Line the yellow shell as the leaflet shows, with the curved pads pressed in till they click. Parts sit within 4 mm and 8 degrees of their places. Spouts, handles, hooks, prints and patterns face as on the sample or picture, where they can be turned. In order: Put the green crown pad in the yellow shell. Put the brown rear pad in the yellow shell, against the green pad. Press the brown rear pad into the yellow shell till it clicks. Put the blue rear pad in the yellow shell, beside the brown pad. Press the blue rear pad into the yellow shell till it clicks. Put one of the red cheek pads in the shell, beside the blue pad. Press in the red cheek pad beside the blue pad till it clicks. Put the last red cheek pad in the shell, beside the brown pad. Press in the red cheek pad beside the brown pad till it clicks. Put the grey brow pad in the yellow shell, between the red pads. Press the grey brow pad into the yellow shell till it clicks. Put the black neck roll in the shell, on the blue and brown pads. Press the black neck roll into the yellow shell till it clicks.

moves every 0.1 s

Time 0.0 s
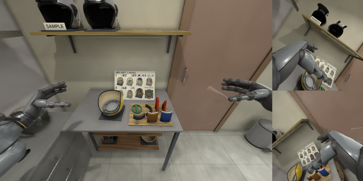C534 R596559335413524544543490590096t517487622i529606624m506607625r482607621e605612228 L423566338580513558552532421096t517513622i529394624m506393625r482393621e382589206

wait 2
Lr501511502
Lr504542495
Lr505564468
Lr504554450
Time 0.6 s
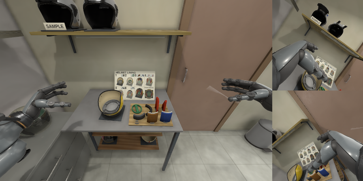C534 R596559335413524544543490590096t517487622i529606624m506607625r482607621e605612228 L423566338580513558552532421096t517513622i529394624m506393625r486434616e382589206

Lr501527455
hold
Lr500501492
Lr500500495
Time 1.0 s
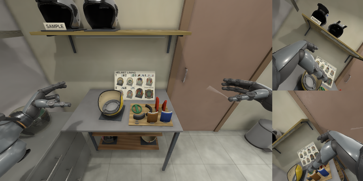C534 R596559335413524544543490590096t517487622i529606624m506607625r482607621e605612228 L423566338580513558552532421096t517513622i529394624m506393625r487461571e382589206

Lr500499496
L501500501r500499497
L502499502502501501500
L504499503503502502500
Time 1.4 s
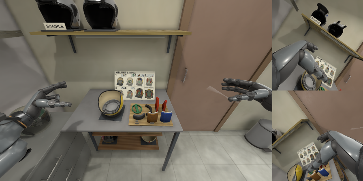C534 R596559335413524544543490590096t517487622i529606624m506607625r482607621e605612229 L423565338581513558551534421096t517513622i529394624m506393625r487460567e382590207

L505499504503502503500
L507499506505502504500
L510498507506503504500
L513498508507504504500
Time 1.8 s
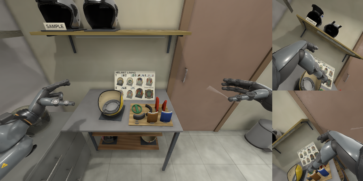C534 R596559335413524544543490590096t517487622i529606624m506607625r482607621e605612228 L427565341582513556546542422096t517513622i529394624m506393625r487460567e382593212

L515497509508504506500
L518496510509505507500
L522496512510506507500
L527495513511506508500
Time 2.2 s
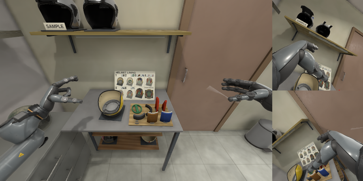C534 R596559335413524544543490590096t517487622i529606624m506607625r482607621e605612229 L435563345585514551536556425096t517513622i529394623m506393625r487460567e384599222

L531494513512506509500
L536493512513507510500
L540492511514508511500
L545491511516509512500
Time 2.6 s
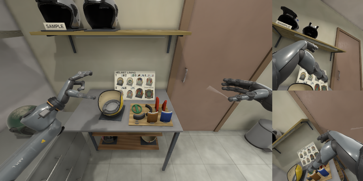C534 R596559335413524544543490590096t517487622i529606624m506607625r482607621e605612228 L451561350588517545518574436096t517513622i529394623m506393625r487460567e387604237

L551490510517510513500
L556489507519510514500
L561489503520511514500
L564489500521512515500
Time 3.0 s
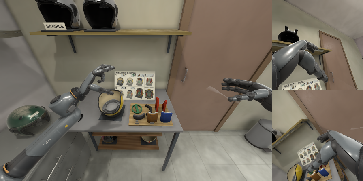C534 R596559335413524544543490590096t517487622i529606624m506607625r482607621e605612228 L472557353590523538496589455096t517513622i529394623m506393625r487460567e392604257

L567489496523512516500
L569490492525512517500
L570492487527513517500
L571495481529514518500
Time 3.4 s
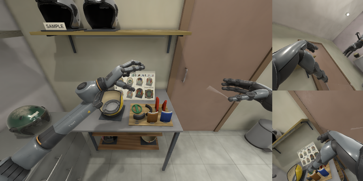C534 R596559335413524544543490590096t517487622i529606624m506607625r482607621e605612228 L505553349589533530465594499096t517513622i529394623m506393625r487460567e402597278

L571499475532514519500
L570505470535515520500
L567513464539518521500e529461537
L562521459543520521500e528457532
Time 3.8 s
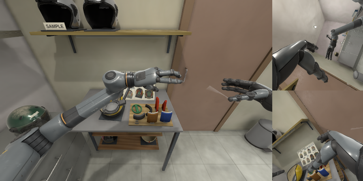C534 R596559335413524544543490590096t517487622i529606624m506607625r482607621e605612228 L535556336585543530447566554096t517513622i529394623m506393625r487460567e415583296

L555529455547522521500e530455528
L546537455549525521500e532454523
L535544459550529521500e533454518
L524548466549531521500e533456513
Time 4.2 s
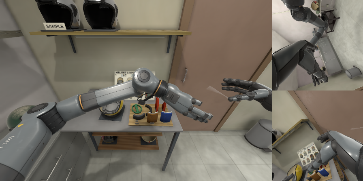C534 R596559335413524544543490590096t517487622i529606624m506607625r482607621e605612228 L556572317583546532467493594096t517513622i529394623m506393625r487460567e428564306

L513549475547532521500e531454508
L503547484544533521500e530455504
L494544494541533522500e529457500
L487540503537533524500e529458496
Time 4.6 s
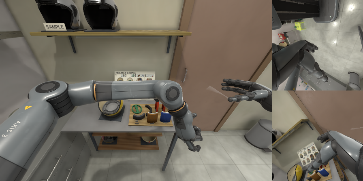C534 R596559335413524544543490590096t517487622i529606624m506607625r482607621e605612228 L558594310582552524524432569096t517513622i529394623m506393625r487460567e441546308

L482533511533531525500e528460493
L478525518530529525500e526462490
L475519523527527525500e524467489
L473512526524524525500e522470487
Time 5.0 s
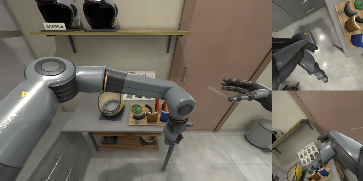C534 R596559335413524544543490590096t517487622i529606624m506607625r482607621e605612228 L548606317568571518570430512096t517513622i529394623m506393625r487460567e452529304

L474505527521521524500e520472486
L475500527518518523500e519475486
L476496526516515522500e516479487
L478492525514512520500e514482488
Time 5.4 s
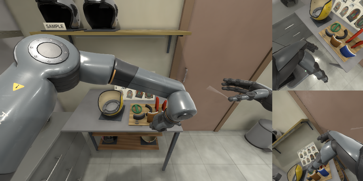C534 R596559335413524544543490590096t517487622i529606624m506607625r482607621e605612228 L536607330546585524587460472096t517513622i529394623m506393625r487460567e459518298

L480490522511510517500e512485489
L483490518509508515500e510488490
L487491515507506512500e509491491
L490492511506504509500
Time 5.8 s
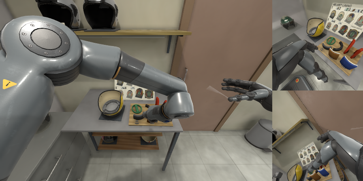C534 R596559335413524544543490590096t517487622i529606624m506607625r482607621e605612228 L528603339530590531589486457096t517513622i529394623m506393625r487460567e464512294

L493494507504502506500
L497497503502501503500
hold
hold
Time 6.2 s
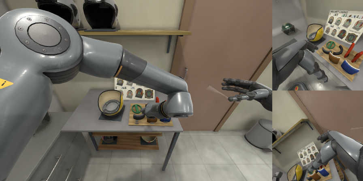C534 R596559335413524544543490590096t517487622i529606624m506607625r482607621e605612228 L526601341525591534588493454096t517513622i529394623m506393625r487460567e465511292

hold
B500500496
B500500488
B500500476
R501500499 B500500464
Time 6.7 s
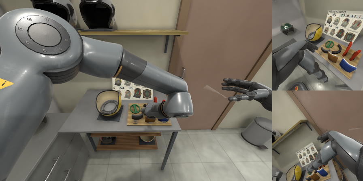C534 R596559335413524544543490590096t517487622i529606624m506607625r482607621e605612228 L526602341526590534588492454096t517513622i529394623m506393625r487460567e465511292

R502500498 B500500454
L502500499 B500500447
R501500499 B500500440
B500500434
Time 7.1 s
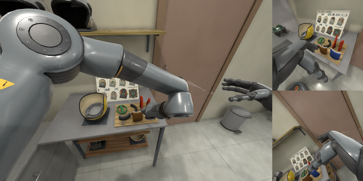C534 R596559335413524544543490590096t517487622i529606624m506607625r482607621e605612228 L526602341525590534589492454096t517513622i529394623m506393625r487460567e465511292

B500500428
B500500423
R501499499 B500500420
B500500419
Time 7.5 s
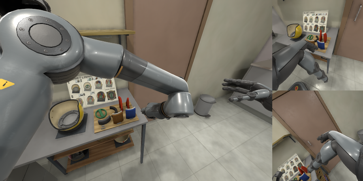C534 R596559335413524544543490590096t517487622i529606624m506607625r482607621e605612225 L526602341525591534589492454096t517513622i529394623m506393625r487460567e467511293

B500500420
L500499500 B500500422
B500500425
R499500500 B500500429
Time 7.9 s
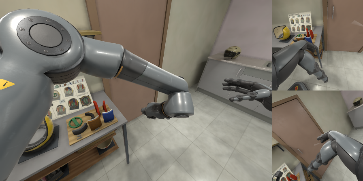C534 R596559335413524544543490590096t517487622i529606623m506607625r482607621e605612228 L526601341525591534589492454096t517513622i529394623m506393625r487460567e465511292

B500500435
L499500500 B500500442
B500500451
B500500460
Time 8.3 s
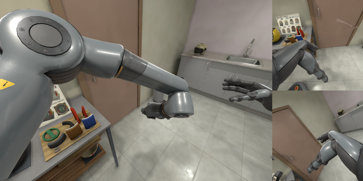C534 R596559335413524544543490590096t517487622i529606624m506607625r482607621e605612228 L526601341525591534589493454096t517513622i529394623m506393625r487460567e465511292

R498500501 L498500500 B500500470
B500500480
B500500491
R498499501 L498500501 B504500498
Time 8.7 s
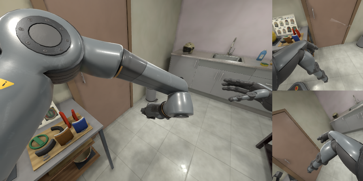C534 R596559335413524544543490590096t517487622i529606624m506607625r482607621e605612229 L526602341525591534589493454096t517513622i529394623m506393625r487460567e465511292

B512500501
B523500501
B534500501
B544500501
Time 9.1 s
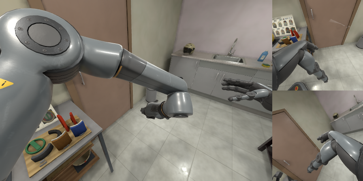C534 R596558335413524544543490590096t517487622i529606624m506607625r482607621e605612232 L526601341525590535589493454096t517513622i529394623m506393625r487460567e464511296

B552500501
B558500500
B562500500
B565500500
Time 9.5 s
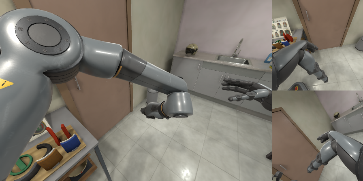C534 R596559335413524544543490590096t517487622i529606623m506607625r482607621e605612229 L526602341525590534589492454096t517513622i529394623m506393625r487460567e464511293

B566500500
L500500500 B565500500
B562500500
B557500500
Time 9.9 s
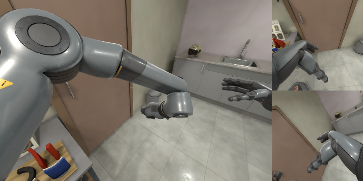C534 R596559335413524544543491590096t517487622i529606623m506607625r482607621e605612228 L526602341525591534589492454096t517513622i529394623m506393625r487460567e464511292

B550500500
B543500500
B533500500
B522500500
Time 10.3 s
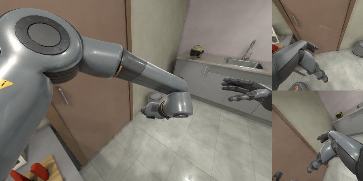C534 R596559335413524544543491590096t517487622i529606623m506607625r482607621e605612229 L526602341525591534589492454096t517513622i529394623m506393625r487460567e464511293

B511500500
B503500502
B499500508
B499500517
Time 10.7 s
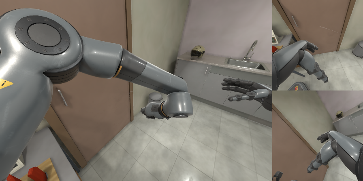C534 R596559335413524544543490590096t517487622i529606623m506607625r482607621e605612229 L526601341525590534589492454096t517513622i529394623m506393625r487460567e464511293

B500500527
B501500536
R498500502 B500500543
L498500500 B500500549
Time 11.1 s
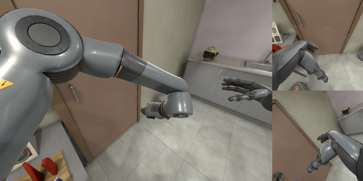C534 R596559335413524544543491590096t517487622i529606623m506607625r482607621e605612228 L526602341525591534589492454096t517513622i529394623m506393625r487460567e464511292

B500500555
B500500561
R499500501 B500500567
B500500572
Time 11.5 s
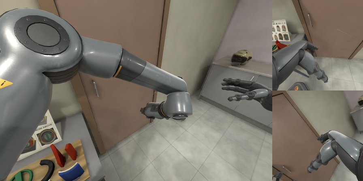C534 R595559336413524544543490590096t517487622i529606623m506607625r482607621e605612229 L525602341525591534589493454096t517513622i529394623m506393625r487460567e464511292

B500500575
B500500579
B500500581
R499500500 B500500583
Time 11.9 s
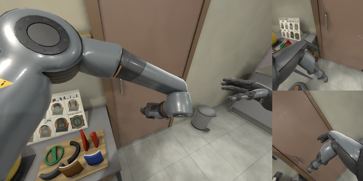C534 R595559336413524544543490590096t517487622i529606623m506607625r482607621e605612229 L525602341525591534589492454096t517513622i529394623m506393625r487460567e464511292

L499499500 B500500583
B500500584
B500500582
B500500579
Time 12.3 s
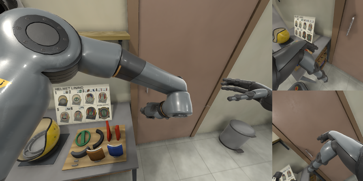C534 R595559336413524544543490590096t517487622i529606623m506607625r482607621e605612232 L525601341525591534589492454096t517513622i529394623m506393625r487460567e462511291

B500500576
B500500572
B500500568
B500500563
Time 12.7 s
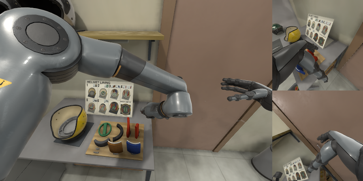C534 R595559336413524544543490590096t517487622i529606623m506607625r482607621e605612229 L525601341525590534589492454096t517513622i529394623m506393625r487460567e464511292

R500500499 B500500556
R501500499 L501500499 B500500549
B500500542
B500500535
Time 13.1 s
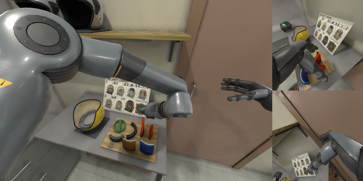C534 R595559336413524544543490590096t517487622i529606623m506607625r482607621e605612230 L525601341526590534588492454096t517513622i529394623m506393625r487460567e463511292

B500500527
R500499499 L500500500 B500500518
R501500498 L501500500 B500500510
hold
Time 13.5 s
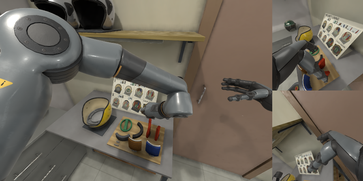C534 R596559335413524544543490590096t517487622i529606623m506607625r482607621e605612228 L526602341526590534588492454096t517513622i529394623m506393625r487460567e465511292

hold
hold
R500499500
hold
